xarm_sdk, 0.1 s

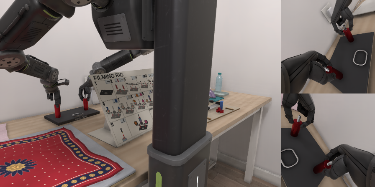R 595 -107 81, -1 1 -100, 94 33 -1, 18, tips 8 23 104, 20 53 105, 4 54 105, -8 33 51, -18 33 46. L 587 62 83, -1 1 -100, -86 51 1, 18, tips 17 -25 104, 21 -56 106, 5 -57 104, -8 -34 51, -17 -33 47. Base. Camera -361 460 356, 66 -72 -22, -74 -67 1
right.set_servo_cartesian([594.8, -106.9, 81.5, -179.6, -0.4, 109.4])
right.set_gripper_position(193)
right.move_thumb(8.4, 22.9, 104.0)
right.move_index(20.3, 53.5, 104.8)
right.move_middle(4.1, 54.1, 105.2)
right.move_ring(-7.8, 33.3, 50.6)
right.move_little(-17.6, 32.8, 45.8)
left.set_servo_cartesian([587.0, 62.3, 83.2, 179.6, 0.1, -120.7])
left.set_gripper_position(195)
left.move_thumb(16.6, -25.2, 104.0)
left.move_index(20.9, -55.6, 105.7)
left.move_middle(5.0, -57.1, 104.2)
left.move_ring(-8.0, -33.6, 51.0)
left.move_little(-17.4, -33.1, 46.6)
base.move(0.0, 0.0, 0.0)

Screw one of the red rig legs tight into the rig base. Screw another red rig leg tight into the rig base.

right.set_servo_cartesian([596.5, -107.2, 82.6, -180.3, -0.2, 95.4])
right.set_gripper_position(32)
right.move_thumb(16.5, 50.9, 92.5)
right.move_index(18.3, 42.0, 100.8)
right.move_middle(4.3, 40.0, 98.9)
right.move_ring(-8.3, 33.4, 49.2)
right.move_little(-17.4, 32.9, 44.8)
left.set_servo_cartesian([586.9, 62.3, 83.3, 179.8, 0.0, -134.2])
left.set_gripper_position(33)
left.move_thumb(14.5, -51.3, 92.5)
left.move_index(17.8, -38.2, 99.7)
left.move_middle(5.0, -45.6, 100.2)
left.move_ring(-8.0, -33.6, 49.6)
left.move_little(-17.1, -33.1, 45.2)
base.move(-0.1, 0.0, 0.0)
